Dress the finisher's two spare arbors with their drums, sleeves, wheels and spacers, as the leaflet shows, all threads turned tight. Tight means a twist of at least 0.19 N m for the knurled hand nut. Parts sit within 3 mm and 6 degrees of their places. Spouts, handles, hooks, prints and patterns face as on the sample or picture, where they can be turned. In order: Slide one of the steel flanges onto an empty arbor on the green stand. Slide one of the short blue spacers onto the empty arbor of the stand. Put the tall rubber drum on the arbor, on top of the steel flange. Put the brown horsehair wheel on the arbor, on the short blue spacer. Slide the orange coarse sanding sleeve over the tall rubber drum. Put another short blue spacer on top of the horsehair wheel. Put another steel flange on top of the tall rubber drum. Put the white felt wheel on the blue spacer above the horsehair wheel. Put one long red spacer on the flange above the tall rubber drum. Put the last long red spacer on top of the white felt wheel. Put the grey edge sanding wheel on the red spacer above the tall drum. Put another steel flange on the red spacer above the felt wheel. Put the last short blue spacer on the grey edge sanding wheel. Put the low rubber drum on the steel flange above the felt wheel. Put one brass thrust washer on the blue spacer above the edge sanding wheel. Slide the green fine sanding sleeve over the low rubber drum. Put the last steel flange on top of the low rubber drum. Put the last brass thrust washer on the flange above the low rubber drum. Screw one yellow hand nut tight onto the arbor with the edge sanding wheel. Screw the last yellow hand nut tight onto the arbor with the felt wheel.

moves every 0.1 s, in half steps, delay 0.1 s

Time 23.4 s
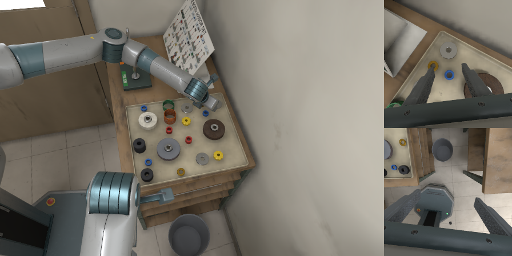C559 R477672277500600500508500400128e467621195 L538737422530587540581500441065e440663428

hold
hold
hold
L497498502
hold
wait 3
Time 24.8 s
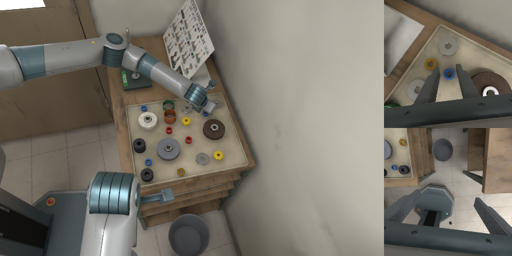C559 R478672277500600500508500400128e467621195 L538746422529587540581500441039e440668426

L498522497500500500500
L497508500
hold
hold
hold
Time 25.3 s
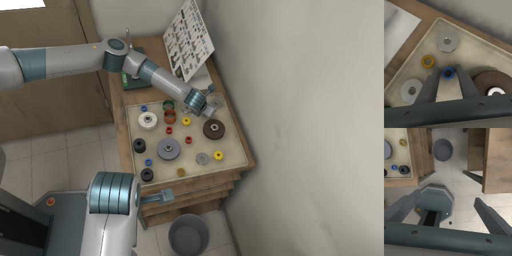C559 R477672277500600500508500400128e467621195 L538752422529587540581500442039e441671424

L499498498500500500482
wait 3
L497498500500500500492
hold
L497486500
L497464500
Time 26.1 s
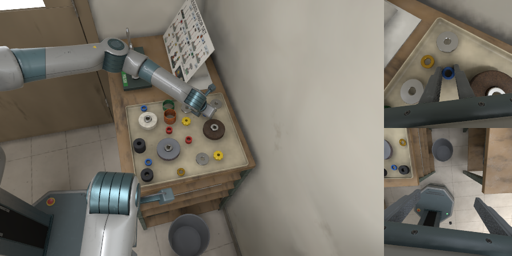C559 R478672277500600500508500400128e467621195 L538752422529587540581500442028e441671424

L490430503e495466521
L477398509e488446538
L456380522
L433376534500502500500
L414380545
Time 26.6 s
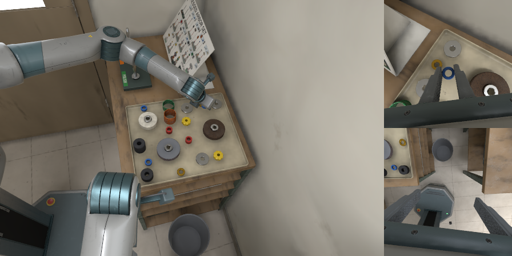C559 R478672277500600500508500400128e467621195 L534735424529587540581500441028e438663430

L400388553
L391398557
L386404561500500503500e403450578
L381412561e395450574
L378416564500502503500e389452568
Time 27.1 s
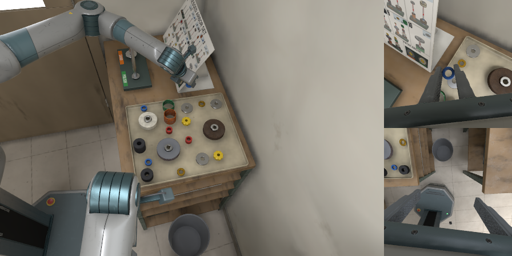C559 R477672277500600500508500400128e467621195 L513713435530587540580499440028e420652448

L375422563e384456562
L372426566e380458555
L372430566
L371434567500500500500
L369438568500502500500
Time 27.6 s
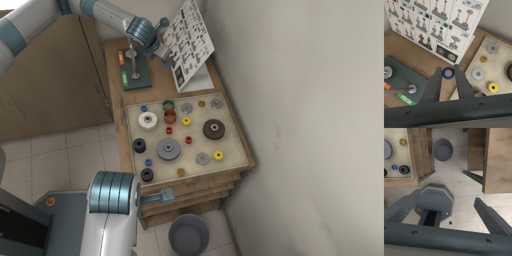C559 R477672278500600500508500400128e467621195 L487698449530587539579500439028e394643462

L367440569
L367446569
L369450568
L380464560
L400480550
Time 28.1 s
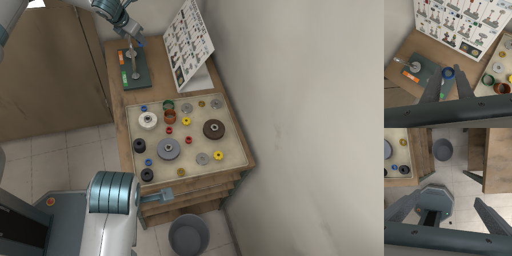C559 R477672278500600500508500400128e467621195 L460687464531587539579499439028e363636467

L430494533
L461500518
hold
hold
hold
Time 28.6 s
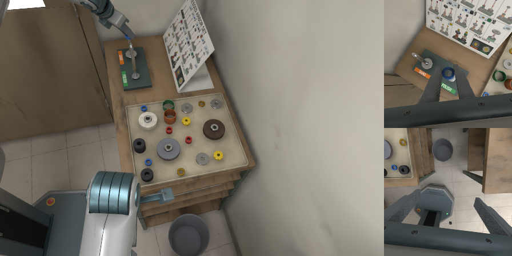C559 R477672277500600500508500400128e467621195 L449686470531587539579500439028e347633466

hold
hold
L498496497500502500500
L499506498
L502522499
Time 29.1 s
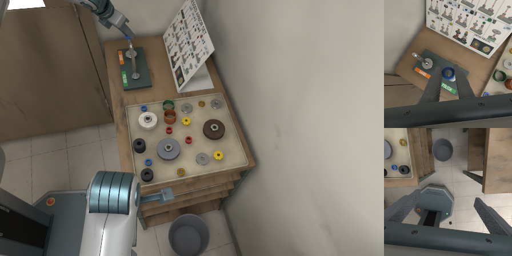C559 R477672278500600500508500400128e467621195 L449686470531587539579500438028e346633466

L503538498
L502546496
L500544497
L498542497
L498538497
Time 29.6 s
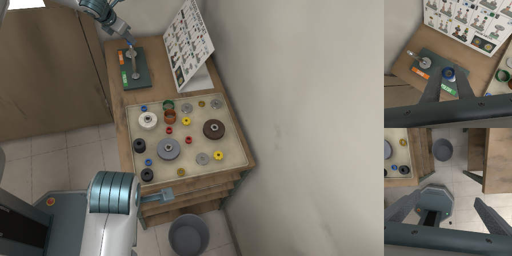C559 R478672278500600500508500400128e467621195 L450694470531587539578500438028e347633466

L498538497
L498546497
L499558498
L499576498
L499590498
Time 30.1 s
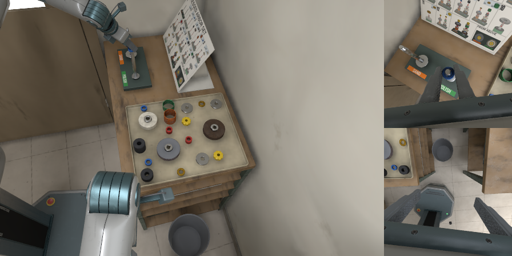C559 R477672277500600500508500400128e467621195 L450705470531587539578500438028e347634466

L498600497
L498604497
L498604497
L498604497
L498600497
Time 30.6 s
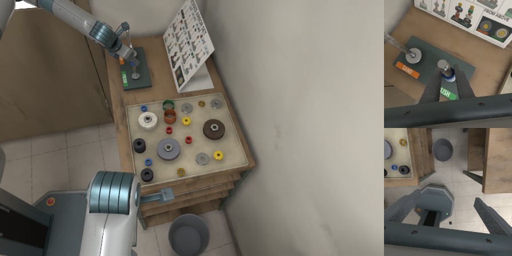C559 R477672278500600500508500400128e467621195 L450726470531587539578500438028e352636467

L496594498
L496578498
L498556497
L498532497
hold
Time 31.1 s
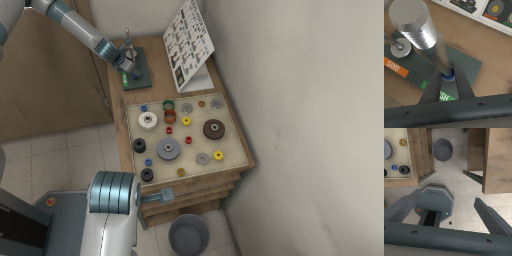C559 R478672278500600500508500400128e467621195 L450744470531587539578500438028e359641467

hold
hold
L499498498500500500531
hold
hold
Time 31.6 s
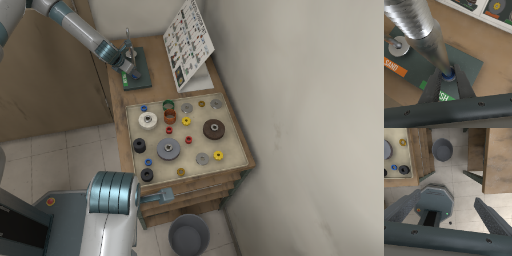C559 R477672277500600500508500400128e467621195 L450745470531587539578500438046e360641467

L499496498
L496494495
L488480487
L480466472
L477448445
L481438420501500502500
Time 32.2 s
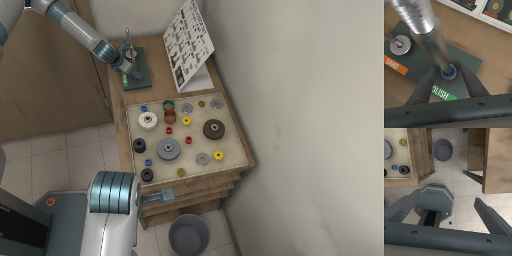C559 R478672278500600500508500400128e467621195 L449743468531587539578500438059e359640467

L504444393
L530458374e574528500
L550474365500498500500e611542493
L561480362e637542484
L562486361e646548476
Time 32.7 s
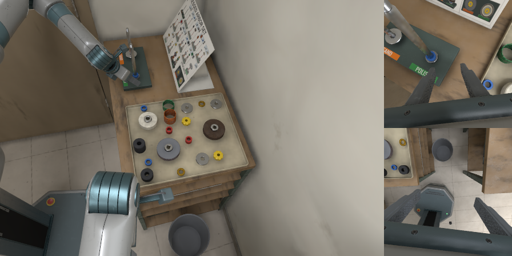C559 R477672277500600500508500400128e467621195 L451733447530587539579500438059e366643467

L561488359500498500500e655548464
L557492357
L556494356500498500500
L553498355
L547500354502498499500
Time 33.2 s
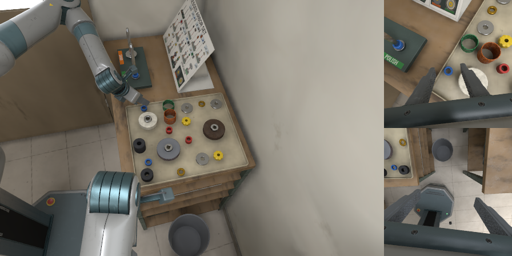C559 R477672277500600500508500400128e467621195 L464731418530587540580500439059e397653460

L539502353e646550404
L527504350500498500500e637546396
L504508352e627532393
L482510360e618510394
L460510391e593496413
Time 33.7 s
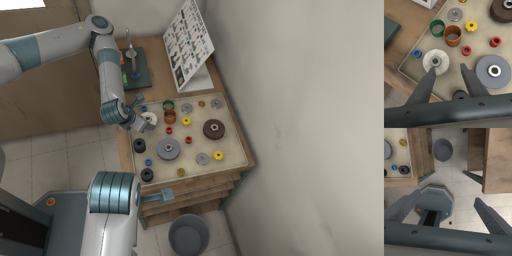C559 R478672277500600500508500400128e467621195 L472732387529587540580501441059e427663440

L452506424e561498438
L459504461
L475502483
hold
L496500498
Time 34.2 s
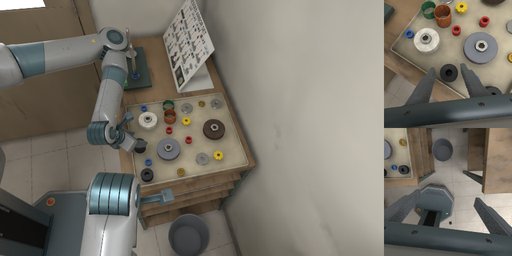C559 R477672277500600500508500400128e467621195 L464734372529587540580500441059e440664428

hold
hold
hold
L499518498500498500500
L499538498
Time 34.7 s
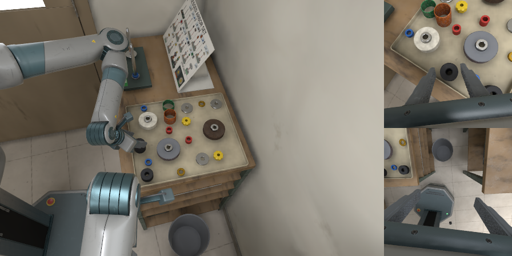C559 R478672277500600500508500400128e467621195 L464734371529587540580500441059e440664428

L499554498
L498556501
L498548501499500498500e492522496
L497536500
L497520500
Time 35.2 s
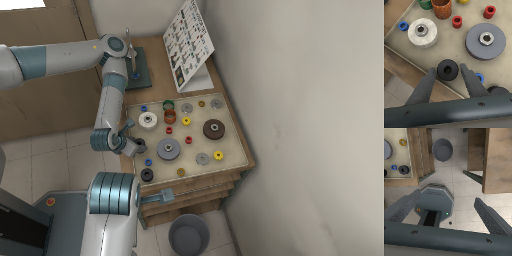C559 R478672277500600500508500400128e467621195 L464745371529587541581500441059e438670427

hold
hold
hold
L500498500500500500482
hold
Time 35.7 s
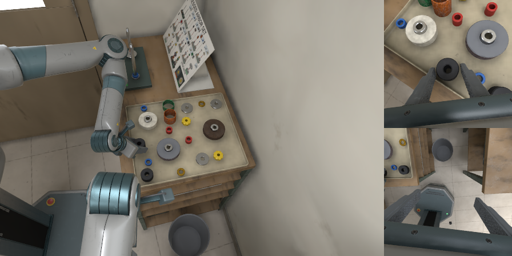C559 R478672277500600500508500400128e467621195 L464747371529587540581500441058e438671427

hold
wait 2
L497498500502500499494
L497494500
L500476500
L509454506
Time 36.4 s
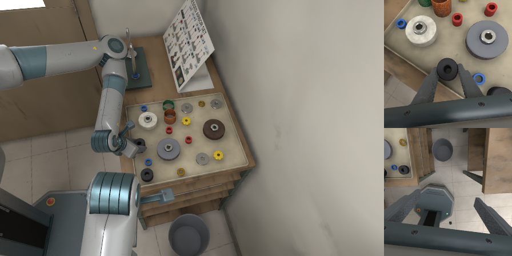C559 R478672277500600500508500400128e467621195 L464747371529587541581500441046e438671427

L540440525
L572438552e491434539
L589434579500500500500e476422555
L586430601e459418567
L567422617
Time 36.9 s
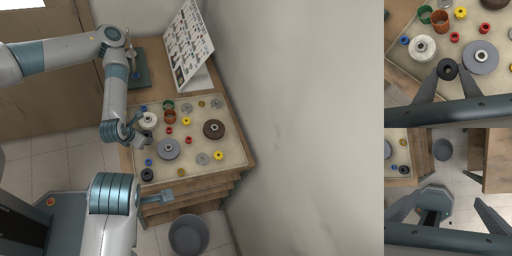C559 R477672277500600500508500400128e467621195 L474736378529587541581500441046e437661432

L548420628
L526420634
L508420637502502499500
L492424639e391448574
L481426640e383450570
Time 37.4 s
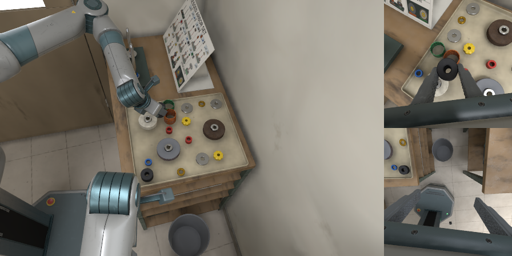C559 R477672277500600500508500400128e467621195 L484721405529587540581500441046e420647449

L468428640e377458562
L459432638e371468557
L452434638500500500500e371472547
L447436638
L442438634500502500500
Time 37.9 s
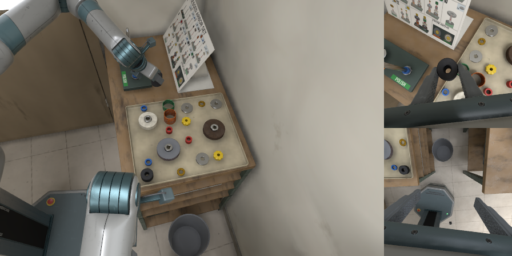C559 R477672277500600500508500400128e467621195 L478707435530587540580500440046e394638462

L436442633502502499500
L432446634
L429448633
L424452634
L422456631
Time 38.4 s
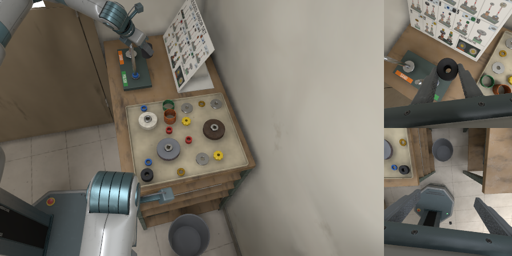C559 R477672278500600500508500400128e467621195 L465695463530587539579500439046e365636467

L418464632
L415470631e406508489
Re502504503 L412484628e413512486
L415500621502502499500
L432522594
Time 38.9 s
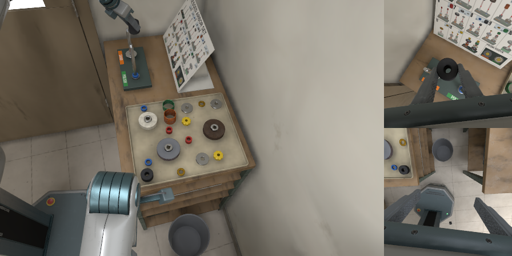C559 R477672277500600500508500400128e467621195 L449689491530587539579500439046e343637466

L450540564
L472534530
L487516512
hold
hold
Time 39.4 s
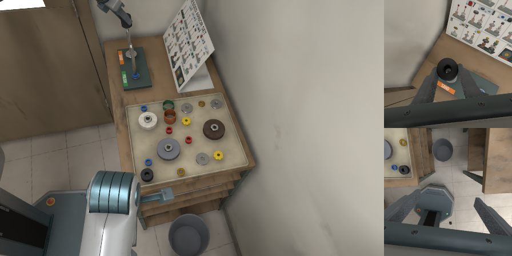C559 R477672278500600500508500400128e467621195 L439695505531587539579500438046e334638464

hold
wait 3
L499496496
hold
hold
hold
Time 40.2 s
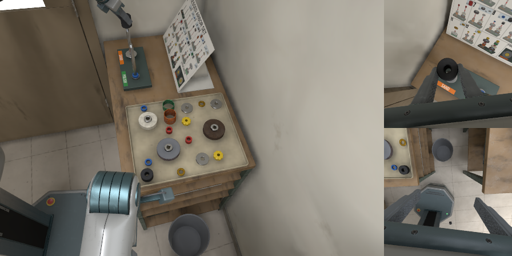C559 R477672278500600500508500400128e467621195 L439695505531587539579500439046e334638464

L498512497
L498528497500500503500
L498540497
L499542498
L499544498
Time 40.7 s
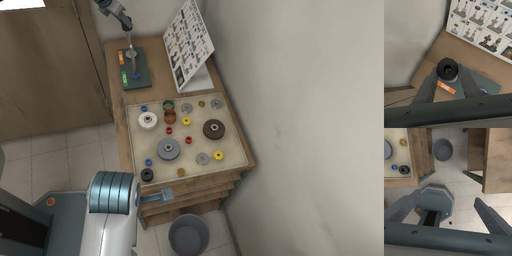C559 R477672278500600500508500400128e467621195 L439700505530587539579500439046e335637464

L498550497
L498570497e510508500
L499592498500500497504
L499606498
L499610498
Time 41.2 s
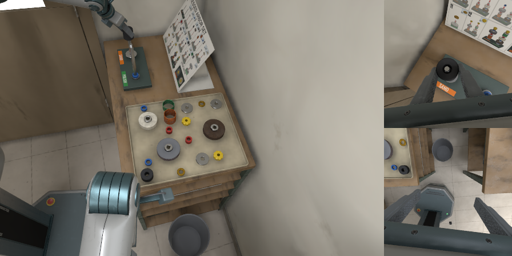C559 R477672277500600500508500400128e467621195 L439714505530587539579500439048e336638464

L498608497
L498600497
L498578497
L498552497
L498526497500500500490
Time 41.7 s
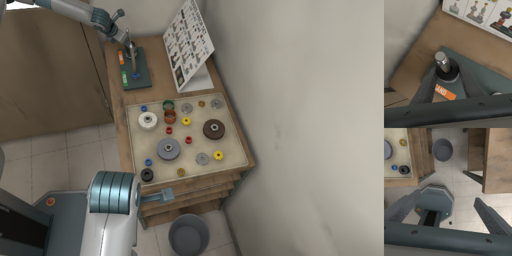C559 R478672278500600500508500400128e467621195 L439735505531587539579500439049e343638465

hold
hold
hold
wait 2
L499498498500500500510
L499496498500500500508
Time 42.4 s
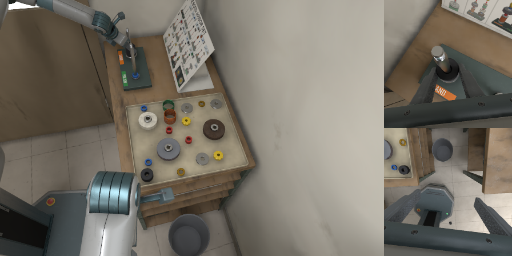C559 R477672277500600500508500400128e467621195 L439738505531587539579500439049e344638466

hold
hold
L497480500
L498452497
L498414497e471502494
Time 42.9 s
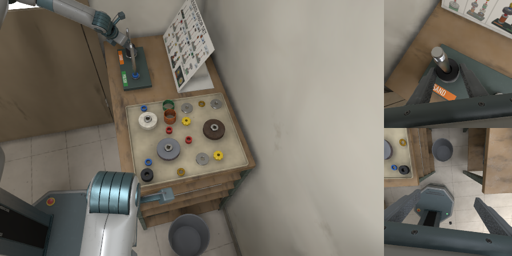C559 R478672278500600500508500400128e467621195 L439737505531587539579500439057e344638466

L499378496e464498494
L499352498e463500493
L500338497e471500494
L506336491e489498498
L520340476e512498503
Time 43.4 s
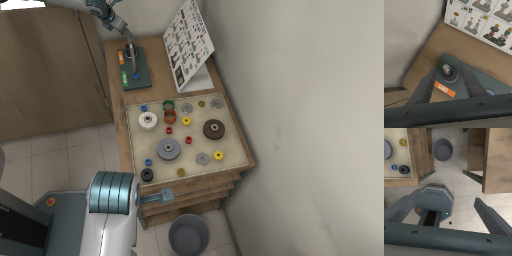C559 R477672277500600500508500400128e467622195 L439713505531587539579500439057e336638464

L542362452501498502500
L571394424
L594430405
L608462390
L614488385
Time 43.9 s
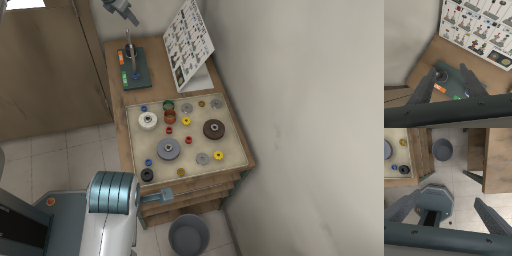C559 R477672277500600500508500400128e467622195 L450687494530587539579500439057e345637466

L615506382
L612520382
L612528382499498498500e642494488
L610536383e645496479
L611540385e645498471
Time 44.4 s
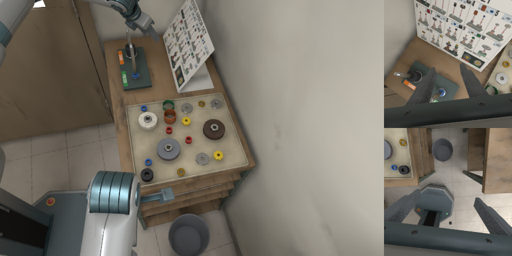C559 R478672278500600500508500400128e467621195 L474689471529587540580501440057e372635467

L610544386e643504463
L610548386e646510456
L608550387e642514447
L607554388e642522437
L607558388e640522428
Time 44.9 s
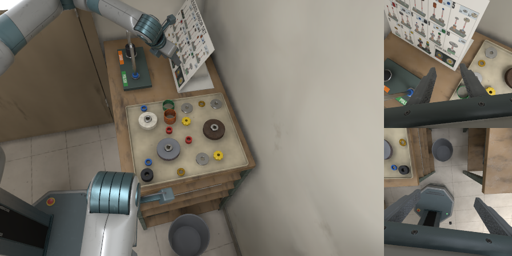C559 R478672277500600500508500400128e467621195 L497698447529587540580501440057e402636459

Re500500500 L605562389e634530420
L603562390e627536413
L603564390e623538404
L602570392500498500500e616544394
L601574394e610548386
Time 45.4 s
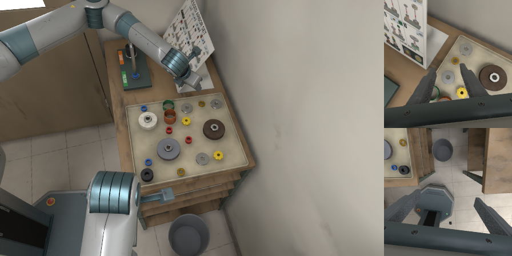C559 R478672277500600500508500400128e467621195 L520712424529587540580501440057e429642443

L598578397e602552379
L595584399500500497500e593552376
L583582413
L564574431
L540554456
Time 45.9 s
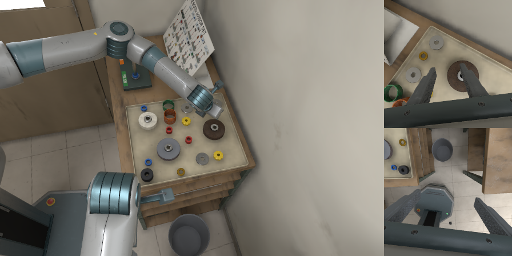C559 R478672277500600500508500400128e467621195 L541729403528587540581501442057e450652419

L519530479
hold
hold
L498498501
hold
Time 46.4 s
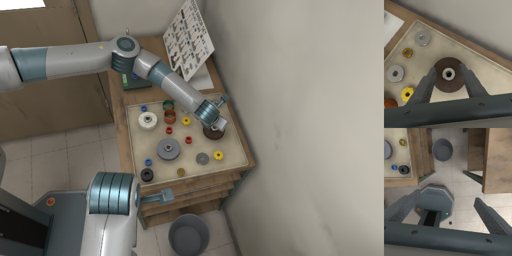C559 R477672277500600500508500400128e467621195 L546736398529587540581500441057e454656410

hold
hold
L497498502
hold
L497498502
hold
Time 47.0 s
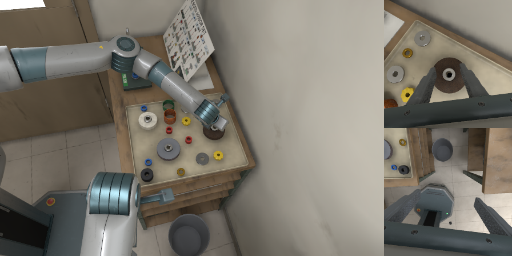C559 R477672277500600500508500400128e467621195 L546736398529587540581500441057e454656411

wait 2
L497516500
L497534500
L497542500
L497536500
L497520500502502499500
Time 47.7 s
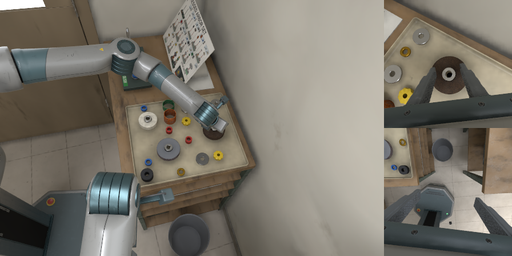C559 R477672277500600500508500400128e467621195 L546741398529587540581500441057e454659410

hold
hold
hold
hold
L497498500500500500468
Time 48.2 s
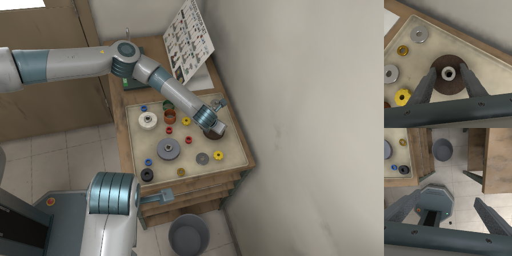C559 R477672277500600500508500400128e467621195 L546744398530587540580500441057e454661409

hold
L497498500
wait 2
L497498500500500500492
L497494500
L497476500
L496448501e502474506
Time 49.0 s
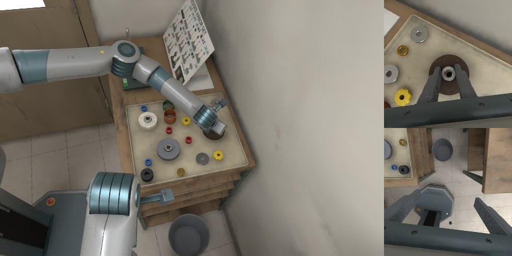C559 R478672277500600500508500400128e467621195 L546744398529587540580500441032e454661409

L484414512497500500500e494452532
L464390526e480438557
L437382546e458436585
L417386560e442438597
L401396572
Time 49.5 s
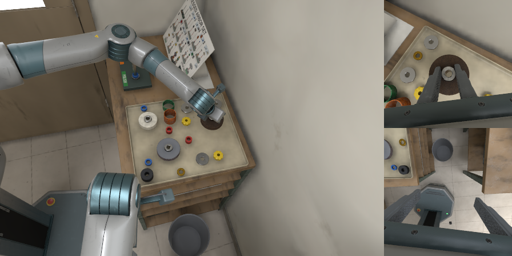C559 R478672277500600500508500400128e467621195 L540725403530587539580499440032e450651419

L393406578501500502500
L388416581
L385422583
L383428585e394462589
L380432587500502500500
